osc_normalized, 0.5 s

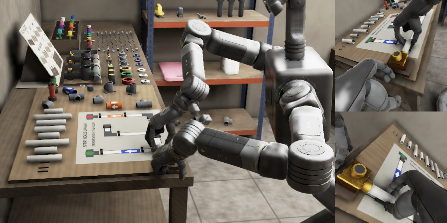R 451 124 893, 1 -2 -100, 98 20 1, 15, tips 14 32 124, 23 61 125, 6 63 125, -10 43 56, -22 41 51. L 400 285 889, -18 -29 -94, -85 53 0, 42, tips 15 -18 124, 24 -75 125, 6 -75 125, -10 -40 66, -21 -39 60. Base. Camera 347 1459 1571, 6 -92 -38, -100 -7 2

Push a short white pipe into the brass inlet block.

[-0.003, 0.020, -0.002, -0.004, 0.007, -0.009, 1.00, 0.007, 0.002, -0.001, 0.000, 0.000, 0.000, 0.000, 0.000, 0.000, 0.000, 0.000, 0.000, 0.000, 0.000, 0.000, 0.000, 0.000, 0.000, 0.000, 0.000, 0.000, 0.12, 0.000, 0.000, 0.000, 0.000, 0.000, 0.000, 0.000, 0.000, 0.000, 0.000, 0.000, 0.000, 0.000, 0.000, 0.000, 0.000, 0.000, 0.000]
